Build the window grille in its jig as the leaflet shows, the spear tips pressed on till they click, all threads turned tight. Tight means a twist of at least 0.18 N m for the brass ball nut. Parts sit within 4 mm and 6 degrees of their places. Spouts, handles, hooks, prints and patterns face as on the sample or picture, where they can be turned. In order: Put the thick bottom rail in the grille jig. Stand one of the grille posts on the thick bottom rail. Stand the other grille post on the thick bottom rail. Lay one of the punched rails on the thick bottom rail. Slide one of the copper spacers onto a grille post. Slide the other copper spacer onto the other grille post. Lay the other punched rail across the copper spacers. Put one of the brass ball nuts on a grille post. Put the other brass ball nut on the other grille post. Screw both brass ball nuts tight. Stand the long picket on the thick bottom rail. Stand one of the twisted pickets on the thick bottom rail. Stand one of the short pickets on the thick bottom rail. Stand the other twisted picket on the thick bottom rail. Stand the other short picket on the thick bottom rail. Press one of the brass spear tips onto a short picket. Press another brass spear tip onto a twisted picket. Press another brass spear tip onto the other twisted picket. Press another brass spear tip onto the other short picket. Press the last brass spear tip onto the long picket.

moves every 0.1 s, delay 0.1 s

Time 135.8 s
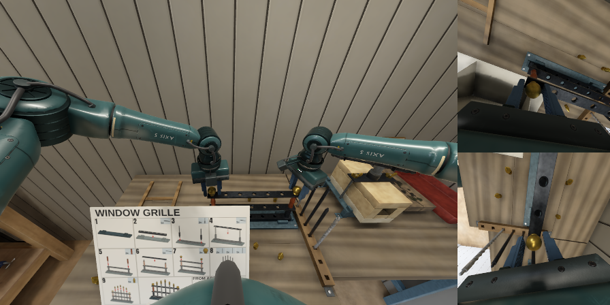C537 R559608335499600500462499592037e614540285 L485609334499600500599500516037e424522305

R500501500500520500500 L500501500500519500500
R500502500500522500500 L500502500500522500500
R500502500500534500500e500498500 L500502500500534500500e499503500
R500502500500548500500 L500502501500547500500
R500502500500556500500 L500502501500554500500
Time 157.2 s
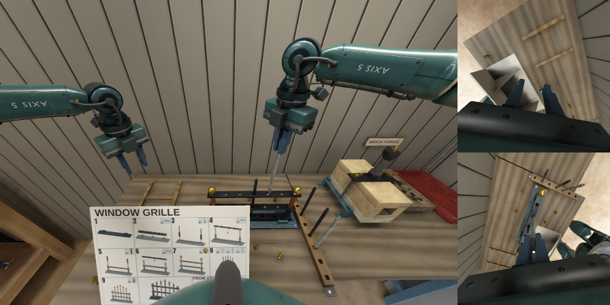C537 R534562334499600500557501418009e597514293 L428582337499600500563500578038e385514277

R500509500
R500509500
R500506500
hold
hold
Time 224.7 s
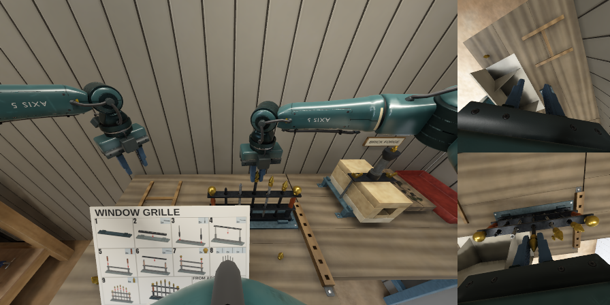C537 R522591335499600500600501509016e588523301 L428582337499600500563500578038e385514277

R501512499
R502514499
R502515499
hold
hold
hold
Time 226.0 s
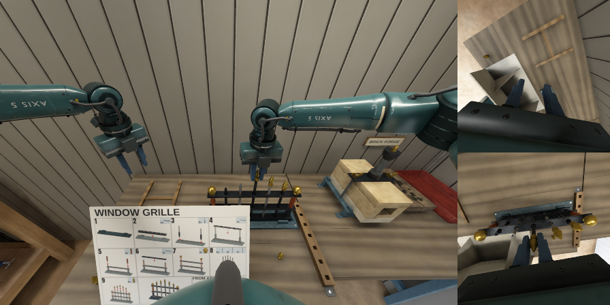C537 R522590334499600500600501509016e588522301 L428582337499600500563500578038e385514277

R500494501
R500496501
R500498500
hold
hold
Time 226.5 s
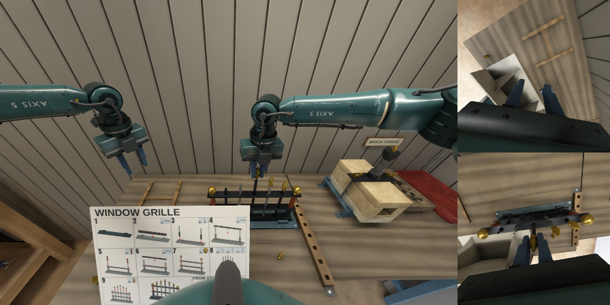C537 R522587335499600500600501509016e588521301 L428582337499600500563500578038e385514277

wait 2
R500498495
R498496492
R488493493
R477494496e483493505
R472505497
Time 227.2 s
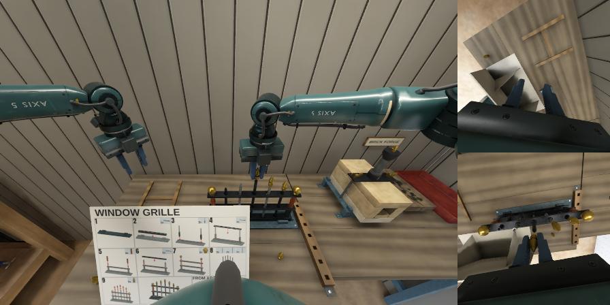C537 R520586332499600500600501509016e587520301 L428582337499600500563500578038e385514277

R474517498501500501500
R483521498
R493517499
R499510500
R500504500
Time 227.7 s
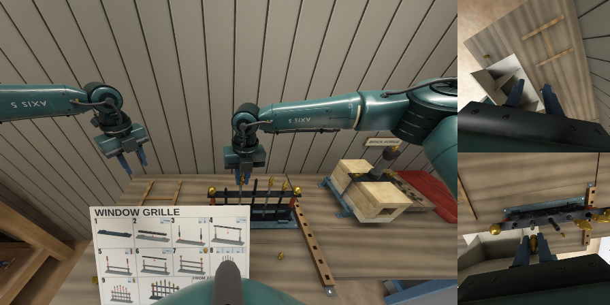C537 R510592331498600501600502509016e579522304 L428582337499600500563500578038e385514277

hold
hold
hold
R500500503
R499500507
R498500508
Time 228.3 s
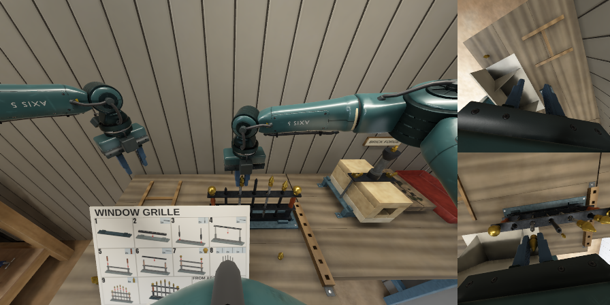C537 R510593332498600501600502509016e579523305 L428582337499600500563500578038e385514277

R499500507
R500500504
R500501501
R500503500
R500505500
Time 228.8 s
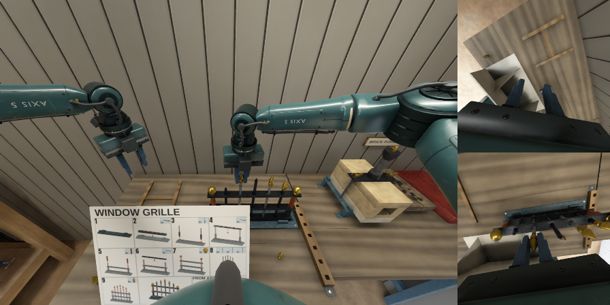C537 R509593334498600501600502509016e578523305 L428582337499600500563500578038e385514277

R500506500
R500506500
R500506500
R500506500
hold
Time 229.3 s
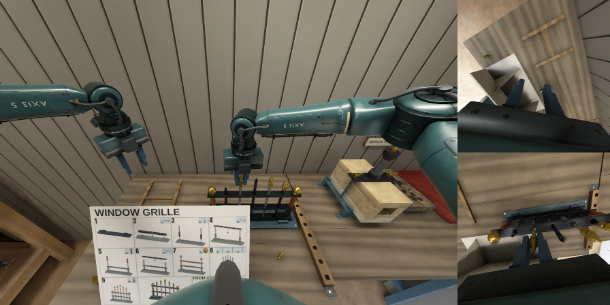C537 R509596334498600501600502509016e578525306 L428582337499600500563500578038e385514277

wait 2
R500506500
R500510499
R501512499
R502514499
hold
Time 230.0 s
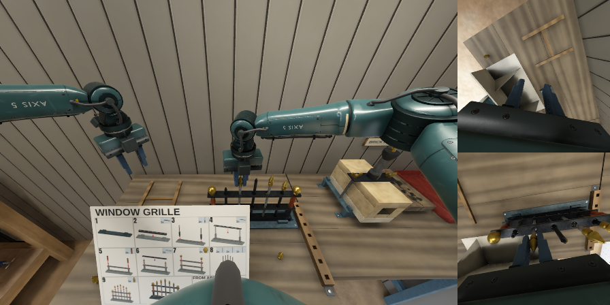C537 R509597335498600502600502509016e577525306 L428582337499600500563500578038e385514277

hold
R502514499
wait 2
R501508500
R501502500
R501497500
R501493500
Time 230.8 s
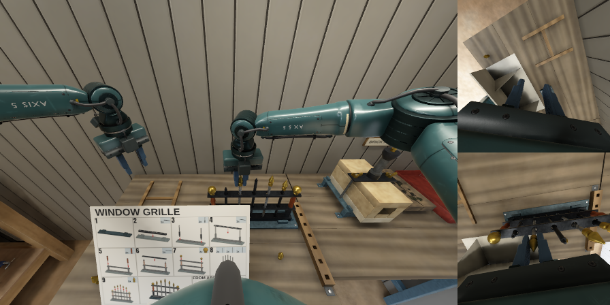C537 R509597335498600502600502509016e578525306 L428582337499600500563500578038e385514277

R500490500
R500490500
R500493500
R501496500
R501498500
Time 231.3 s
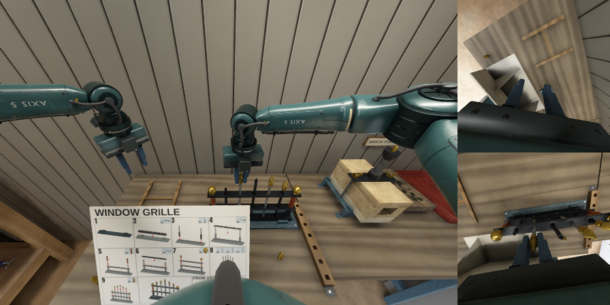C537 R509593334498600501600502509016e578524305 L428582337499600500563500578038e385514277

hold
hold
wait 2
R500503500
R500506500
R500508500
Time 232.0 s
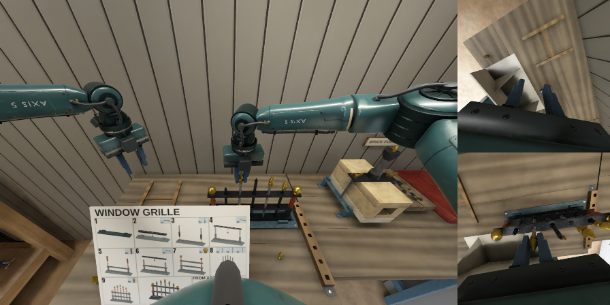C537 R509593335498600501600502509016e578523305 L428582337499600500563500578038e385514277

R500508500
R500507500
R500506500
hold
hold
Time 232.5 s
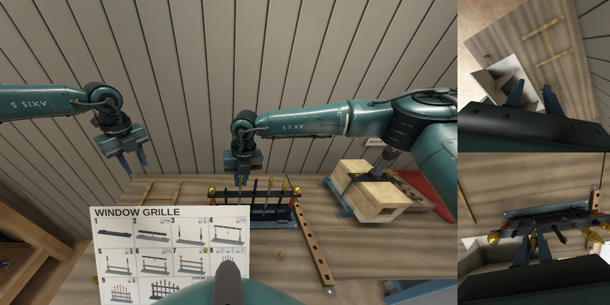C537 R509597335498600501600502509016e578525306 L428582337499600500563500578038e385514277

R501501500500500500514
R501500500
R500499500
hold
hold
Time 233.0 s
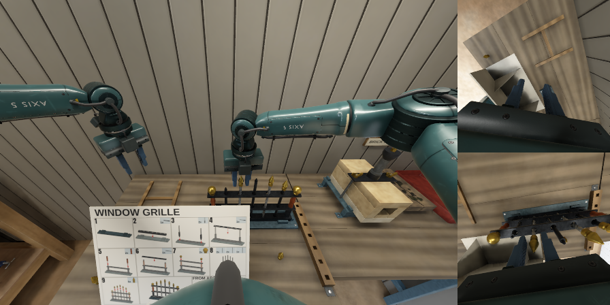C537 R509597335498600501600502509030e578525306 L428582337499600500563500578038e385514277

hold
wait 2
R500493500
R500485500
R500473500
R502466498500500499508e502480494
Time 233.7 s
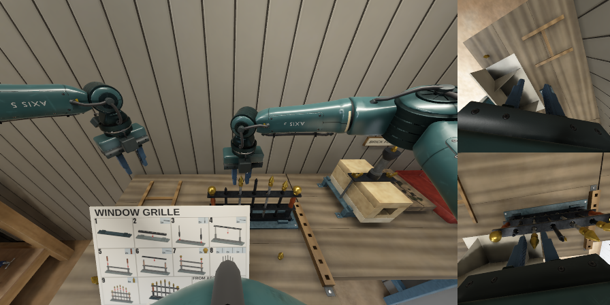C537 R509594335498600501600502509030e578524305 L428582337499600500563500578038e385514277

R508467490
R517475480499500500500
R527487469
R534497462
R537508459
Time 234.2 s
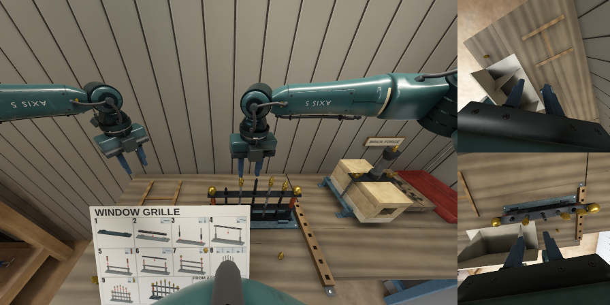C537 R516580327498600501600502509038e586516300 L428582337499600500563500578038e385514277

R537517461
R534528465
R531536469
R526543475498500499500e523520488
R522547481e516521492
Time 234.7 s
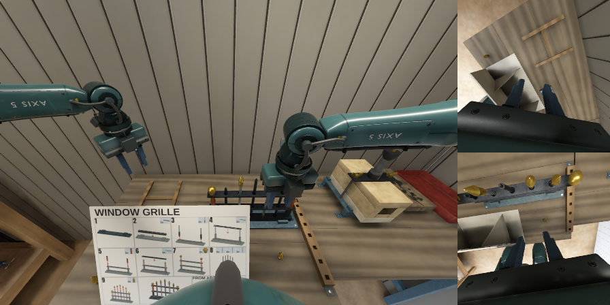C537 R534590308498600501600502509038e606521289 L428582337500600500563500578038e385514277

R517551486e511523496
R514554490e507525499
R510555494e502526503
R507555497e497528506
R503551498e495526508
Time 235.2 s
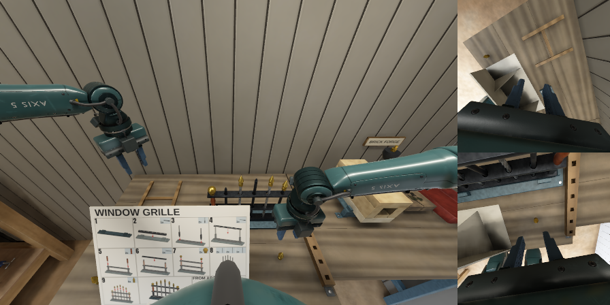C537 R542617301499600499600502509038e611534288 L428582337499600500563500578038e385514277

R502546500e493524507
R501534500e494519505
R501522500e496512503
R500510500500500501500
R500504500
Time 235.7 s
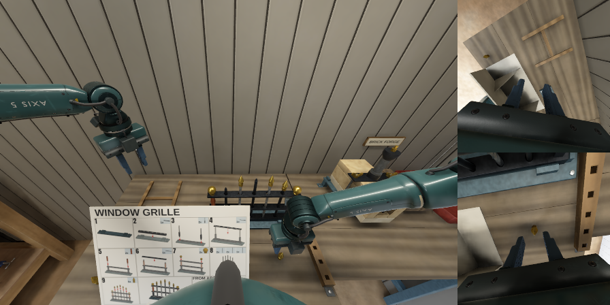C537 R544638300499600499600501509038e608545291 L428582337499600500563500578038e385514277

hold
hold
hold
R500506500
R501514499
R501523499e499520498
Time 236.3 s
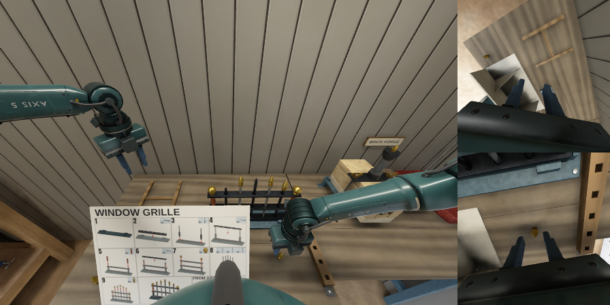C537 R544641300498600499600502509038e608546291 L428582337499600500563500578038e385514277

R501527499e498525497
R501523499
R500516500
R499508500
hold
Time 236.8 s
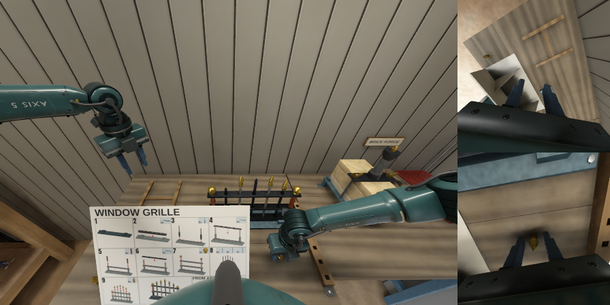C537 R544652300498600499600502509038e607555290 L428582337499600500563500578038e385514277

hold
R500500500500500500462
hold
hold
hold
hold
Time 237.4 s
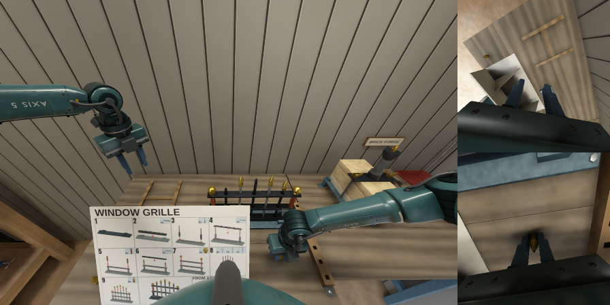C537 R544652300498600499600502509017e606555290 L428582337499600500563500578038e385514277

hold
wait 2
R500493500 L493500503
R500485500 L485499506499499499500
R500472500 L472499508497498496500e492512496
R499461499 L462499509494498492500e490517495
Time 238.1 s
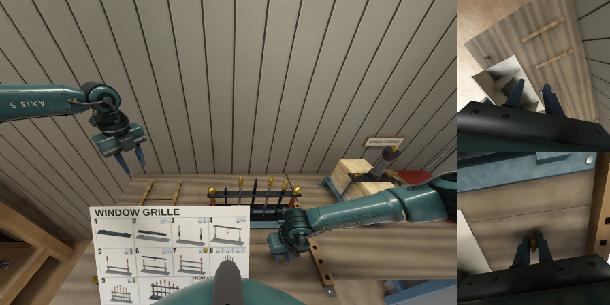C537 R544649300498600499600502509015e607554290 L425582338500600499562501578038e384515276

R499452499 L454500506491497489500
R498448499e508471495 L452501502490497486500
R497446498 L455503493489497485500
R496446498 L459506484489497484500
R494447498 L466511473489497484500
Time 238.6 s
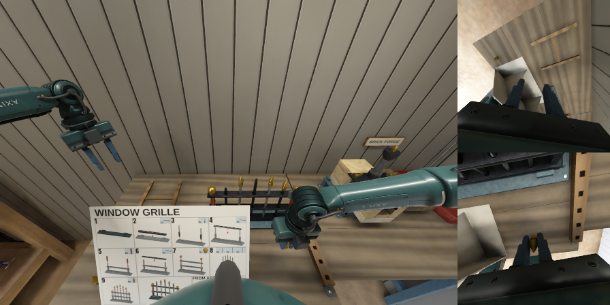C537 R543625299498600499600502509015e612540287 L402582340521597484558501581038e380523274

R493447499 L473516463490496485500
R491447500e496471499 L484521455491496487500
R488447503 L492525451493496489500
R484450510 L499528451496496493500
R481454518 L504531452498496498500
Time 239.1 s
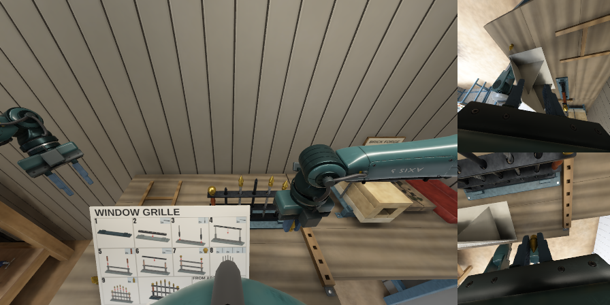C537 R539596299498600499600502509015e612526285 L390591320546584471553501585038e371532262

R478463528500500499500 L507534455501497503500
R477473537 L509537458503497507500
R477487545 L509540461505497510500
R479499548e471499520 L509543464506497512500
R483512545e474505518 L509546469507498513500
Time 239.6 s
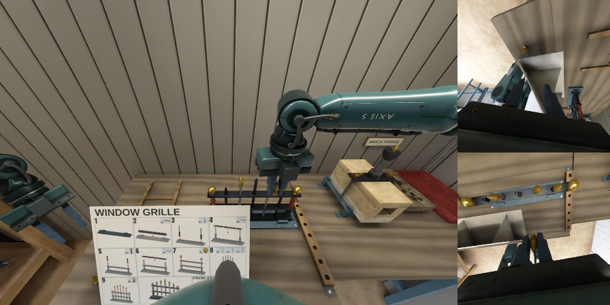C537 R528579315499600499600501509015e600519293 L394610296542588476547501588038e365541237

R488519538e479510515 L508549474507499513500
R493520525e487511510 L506548480506499511500
R497517512 L504544487504500508500
R500511504 L502534493502500504500
L501523497
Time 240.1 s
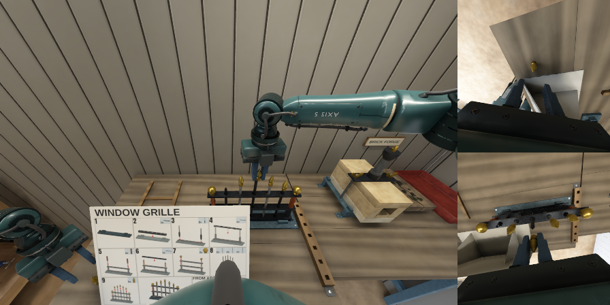C537 R522587331499600499600501509015e590523300 L398634284524596487545500589038e365544229

L500511499
L500503500
hold
L500500500
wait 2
R499500503500500501500
R499500507
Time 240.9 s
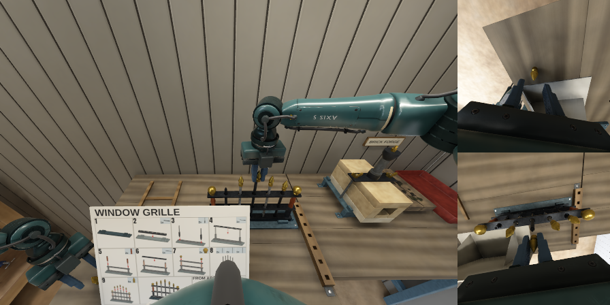C537 R522588331499600499600501509015e590523300 L398640283523597488545500589038e365544232

R499500508501500501500
R499500507
R499500505
R500501502
R500503500
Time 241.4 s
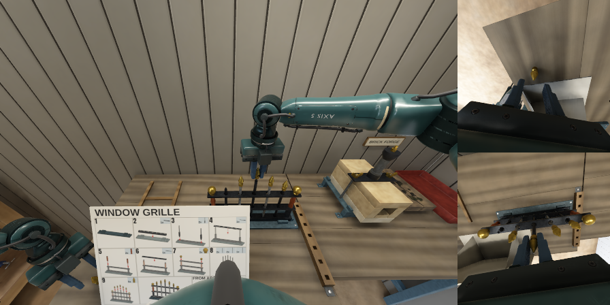C537 R522588335497600500600502509015e589524301 L398640283523597488545500589038e365544232

R500504500
R500506500
R500507500
R500507499
R500505499
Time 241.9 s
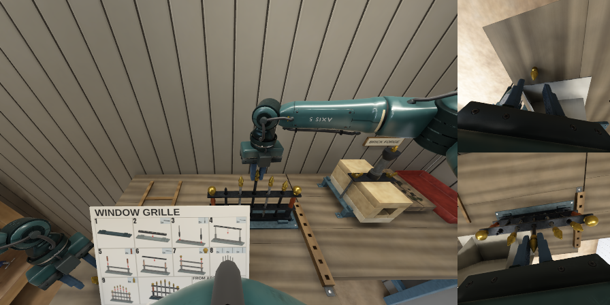C537 R522590335498600500600502509015e589525301 L398640283523597488545500589038e365544232

R500503500
hold
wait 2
R500506499
R501510499
R501513499
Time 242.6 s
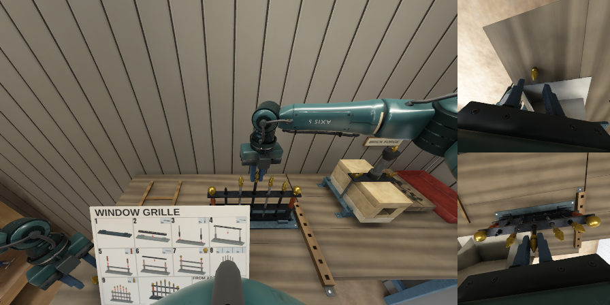C537 R521591335497600501600503509015e589526302 L398640283523597488545500589038e365544232

R501514499
R501515499
R502515499
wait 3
R502508500
R502502501
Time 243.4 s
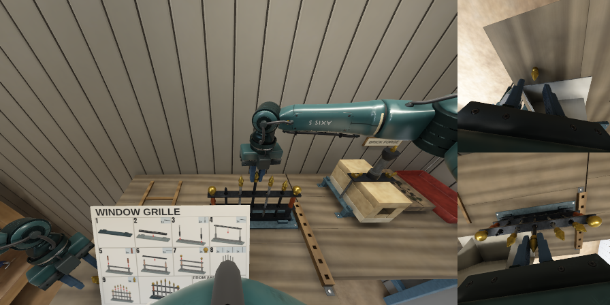C537 R521591335497600502600503509015e590526302 L398640283523597488545500589038e365544233

R501497501
R500493500
R500490500
R500491500
R500494500
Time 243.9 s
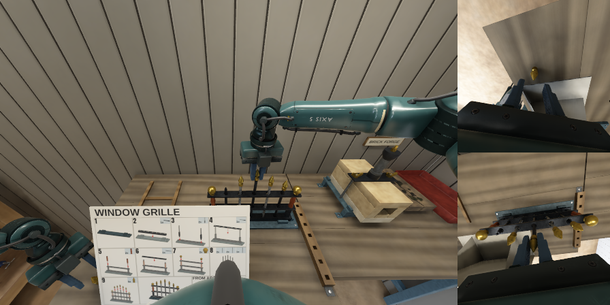C537 R522589335498600500600502509015e589525301 L398640283523597488545500589038e365544232

R500496500
hold
hold
hold
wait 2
R500498495
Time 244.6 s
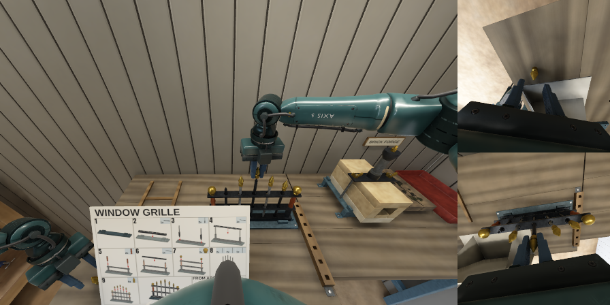C537 R522587335497600500600502509015e589524301 L398640283523597488545500589038e365544232

R497494490500499500500
R486486487500497500500
R473482487500494500500
R461485487500492501500
R455494489500491501500
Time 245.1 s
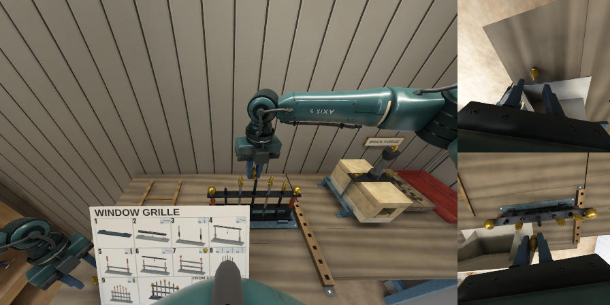C537 R516582330497600500599503514015e586521302 L398640283523597488545500589038e365544232

R459509495499491501500e466502511
R469523502499491501500
R482534509500492501500
R491538511500493501500
R497531509500495501500
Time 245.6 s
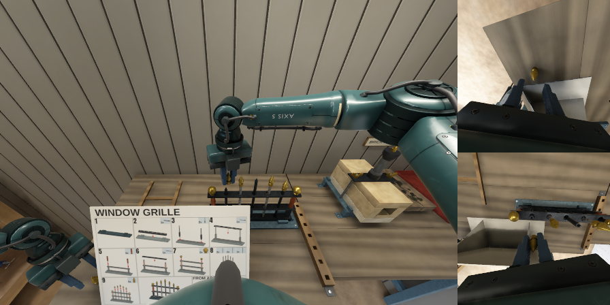C537 R498589329496600499596504529015e571524307 L398640283523597488545500589038e365544232

R500520506501496501500
R501510503
hold
hold
hold
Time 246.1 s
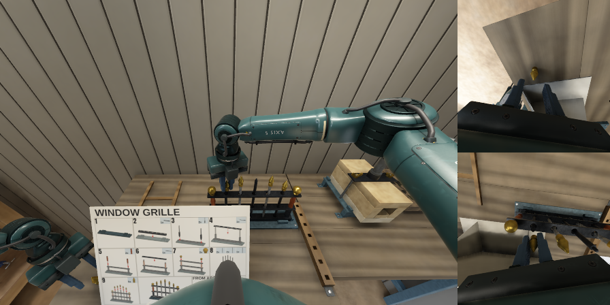C537 R498599331495600499594505535015e570530308 L398640283523597488545500589038e365544232

hold
R499499502
R498498504
R498498505
R498499506
R498499506
R498499505
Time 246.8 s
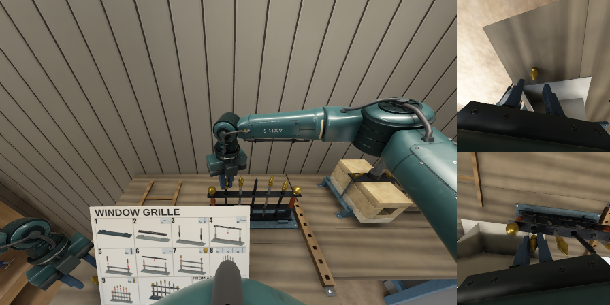C537 R497598333495600499594505535015e569530308 L398640283523597488545500589038e365544232

R499500503
hold
R500503501
R500504500
R500506500
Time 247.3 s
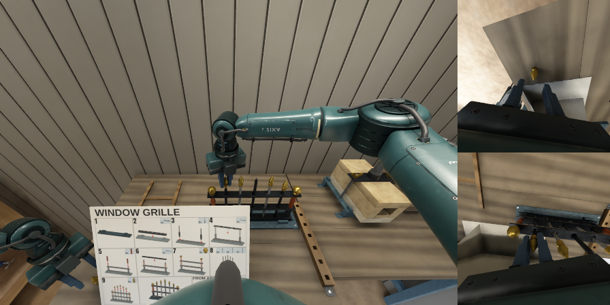C537 R496598335495600499594505535015e568531309 L398640283523597488545500589038e365544232

R500506500
R500507500
R500506500
R500504500
hold
